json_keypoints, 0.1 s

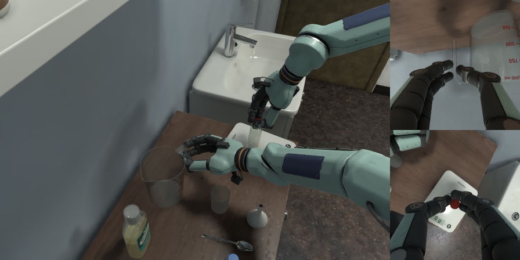R 624 -372 147, 33 0 -94, 38 -92 13, 6, tips 0 -18 176, 15 0 175, -15 20 178. L 780 -203 109, 87 -20 -44, 23 97 0, 4, tips 0 13 177, 15 -13 178, -15 -14 178. Camera 566 332 774, 24 -67 -71, -94 -35 1
{"right": {"points": [585.0, -371.3, 260.1, 619.6, -360.1, 145.0, 629.2, -383.5, 148.4], "thumb": [0.0, -18.1, 175.9], "index": [15.2, -0.3, 175.0], "middle": [-15.2, 20.0, 177.6]}, "left": {"points": [675.1, -178.8, 162.1, 782.7, -191.3, 109.1, 777.2, -215.0, 109.1], "thumb": [0.0, 13.2, 176.8], "index": [15.2, -12.8, 178.0], "middle": [-15.2, -14.4, 178.4]}}

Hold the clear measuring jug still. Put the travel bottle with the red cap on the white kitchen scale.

{"right": {"points": [585.7, -368.8, 260.1, 621.4, -361.5, 145.4, 628.9, -379.8, 148.3], "thumb": [0.0, -12.3, 174.0], "index": [15.2, -0.4, 175.1], "middle": [-15.2, 11.7, 175.0]}, "left": {"points": [675.4, -178.8, 162.2, 782.5, -193.5, 109.0, 778.0, -213.0, 109.1], "thumb": [0.0, 2.9, 172.4], "index": [15.2, -5.6, 175.1], "middle": [-15.2, -5.3, 174.7]}}
